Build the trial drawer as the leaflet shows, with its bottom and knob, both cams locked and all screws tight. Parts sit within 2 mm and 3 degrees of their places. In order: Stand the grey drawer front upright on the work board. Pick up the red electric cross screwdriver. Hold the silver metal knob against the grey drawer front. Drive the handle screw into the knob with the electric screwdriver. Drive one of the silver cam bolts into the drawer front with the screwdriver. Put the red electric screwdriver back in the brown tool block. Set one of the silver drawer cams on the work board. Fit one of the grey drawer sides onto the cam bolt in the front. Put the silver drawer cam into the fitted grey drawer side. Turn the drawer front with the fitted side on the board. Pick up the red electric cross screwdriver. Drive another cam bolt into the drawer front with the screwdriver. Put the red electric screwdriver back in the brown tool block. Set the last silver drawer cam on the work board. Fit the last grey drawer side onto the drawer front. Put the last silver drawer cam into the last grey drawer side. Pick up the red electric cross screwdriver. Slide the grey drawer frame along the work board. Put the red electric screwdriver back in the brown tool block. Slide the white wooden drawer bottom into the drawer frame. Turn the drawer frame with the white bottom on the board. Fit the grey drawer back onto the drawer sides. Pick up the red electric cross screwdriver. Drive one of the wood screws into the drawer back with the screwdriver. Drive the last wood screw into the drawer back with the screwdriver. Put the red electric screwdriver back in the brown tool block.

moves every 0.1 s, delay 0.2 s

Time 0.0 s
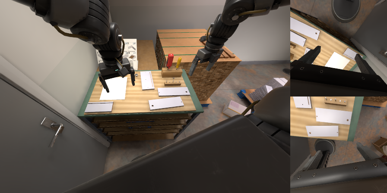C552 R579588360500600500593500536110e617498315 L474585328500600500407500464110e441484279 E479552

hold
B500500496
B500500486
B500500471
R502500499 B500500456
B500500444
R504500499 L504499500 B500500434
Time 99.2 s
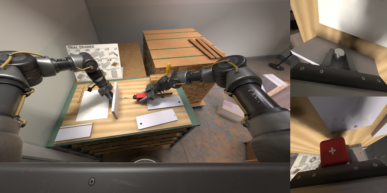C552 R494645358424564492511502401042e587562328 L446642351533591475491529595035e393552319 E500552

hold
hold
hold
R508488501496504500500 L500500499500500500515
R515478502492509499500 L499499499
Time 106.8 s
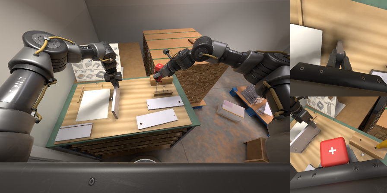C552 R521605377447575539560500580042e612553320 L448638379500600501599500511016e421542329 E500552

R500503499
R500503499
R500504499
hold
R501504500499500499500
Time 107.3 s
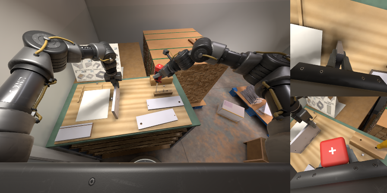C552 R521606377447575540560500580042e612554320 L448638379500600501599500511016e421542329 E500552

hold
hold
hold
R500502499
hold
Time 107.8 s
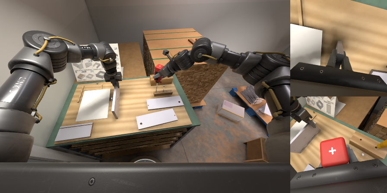C552 R521607377447575539560500580042e611554320 L448638379500600501599500511016e421542329 E500552

hold
R500497500
R500491500
R500482500
R500475500
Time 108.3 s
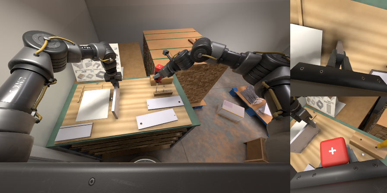C552 R521607377447576539560500580042e611553320 L448638379500600501599500511016e421542329 E500552

R500469499501500500500e499479500
R499467497501498500500e500477499
R499472488506487497500e506482496
R498480478511476494500e509487494
R498488471515467492500e513490492
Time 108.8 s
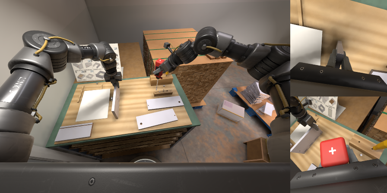C552 R521595377447575539558499581042e612545320 L448638379500600501599500511016e421542329 E500552

R497492469516465492500
R497496473517464493500
R495500476518464493500
R495504483519465494500
R495507487521466495500
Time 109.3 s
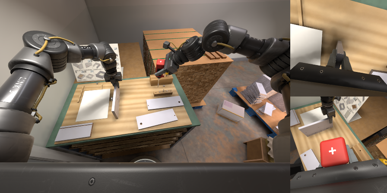C552 R519590364438574527508472596042e617542316 L448638379500600501599500511016e421542329 E500552

R495511491522467496500
R494513493523467497500e500507500
R494514497523468498500e498506501
R494516499524469498500e499505501
R494517501525469498500
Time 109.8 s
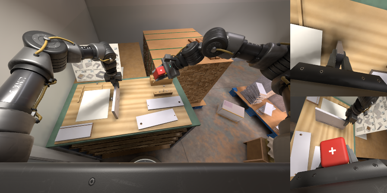C552 R516596359431571515453441566042e617545316 L448638379500600501599500511016e421542329 E500552

R494519502526469498500
R493518505527469499500
R494522505527470499500
R494523507527471500500
R494524509528471500500
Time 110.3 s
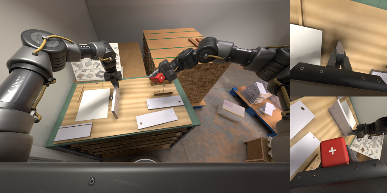C552 R513603360427568509433427513042e615548318 L448637379500600501599500511016e421541328 E500552

R493525511528471500500
R493527512528471500500
R493528515528471500500e478506510
R493530518528472501500e475507510
R493533521529472501500
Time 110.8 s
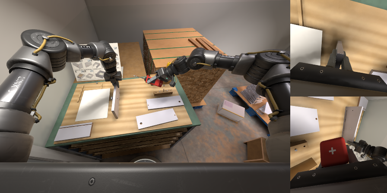C552 R510616365424565503443435449042e607553322 L448637379500600501599500511016e421541328 E500552

R492535522528472501500
R492537525529471501500
R492538526528472501500
R491540527528472502500
R489537526527474502500
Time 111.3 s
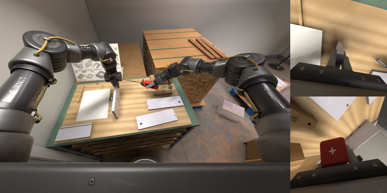C552 R506633376423564496479469407042e589561327 L448638379500600501599500511016e421542329 E500552

R483527518520481501500
R477513508511491500500
R478503500
R485499499501500500500
R493498499
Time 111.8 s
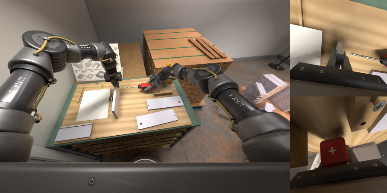C552 R499647384424565492510499401042e569572328 L448638379500600501599500511016e421542328 E500552

hold
hold
hold
hold
R499499499
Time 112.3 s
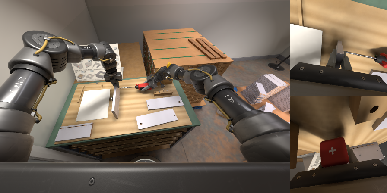C552 R496646384424565492510500401042e568572328 L448638379500600501599500511016e421542328 E500552

R497499499
R496499498
R496499499
hold
R499499500
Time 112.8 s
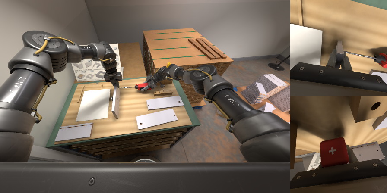C552 R495646384424565492510500401042e567572328 L448638379500600501599500511016e421542329 E500552

hold
hold
R499499499
hold
R498499498
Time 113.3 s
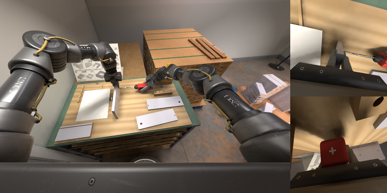C552 R494647384424565492510500401042e566572328 L448638379500600501599500511016e421542329 E500552

R498499499
hold
R499498500
R499499499
R498499499
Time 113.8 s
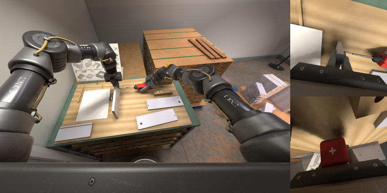C552 R493647384424565492510500401042e566572328 L448638379500600501599500511016e421542329 E500552

R498499499
R498498500
R497498499 L501499499
R496498499 L503499499
R496499499 L504499499500500498500
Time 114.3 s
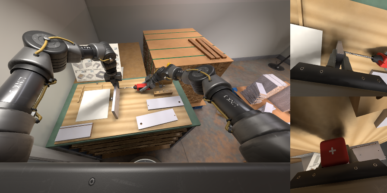C552 R493646384424565492510500400042e565572328 L448638379500600501599500511016e421542329 E500552

R495499499 L506499499
R494499498 L506499500
R492499497 L507499500
L508499500499501497500
R492499497
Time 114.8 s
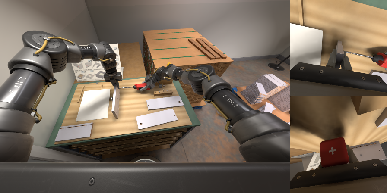C552 R493646384424565493510500400042e565572328 L448638379500600501599500512016e421542329 E500552

R491499497
hold
R491499497
L509499499500501496500
hold
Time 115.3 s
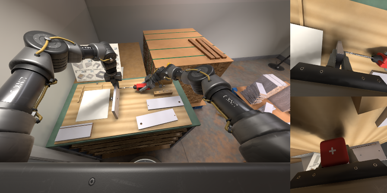C552 R492647384424565493510500400042e565572328 L448638379500600500599500512016e422542329 E500552

R491498497
hold
hold
R492499498
hold
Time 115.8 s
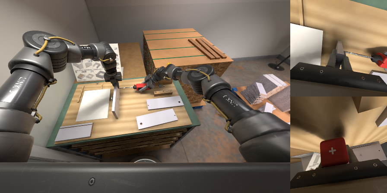C552 R492646384425565493510500401042e565572328 L448638379500600501599500512016e421542329 E500552

hold
hold
hold
hold
hold
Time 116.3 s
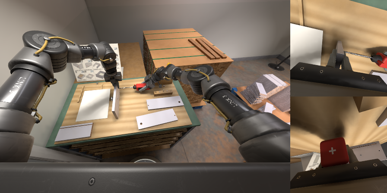C552 R492647384424565492510500401042e564572328 L448638379500600501599500512016e421542329 E500552

hold
hold
hold
hold
hold
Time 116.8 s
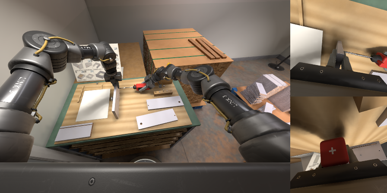C552 R492647384424565492510500401042e564573328 L448638379500600501599500512016e421542329 E500552

hold
hold
hold
R492499497 L509499500
R491499497 L510499500
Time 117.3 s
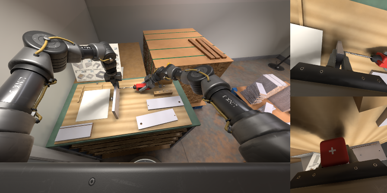C552 R492647384424565492510500401042e564573328 L448638379500600501599500512016e421542329 E500552

R490499497 L511499500500501496500
R489499497 L512499500
R488499497 L512499500500501495500
R487499496 L513500500
R487499496
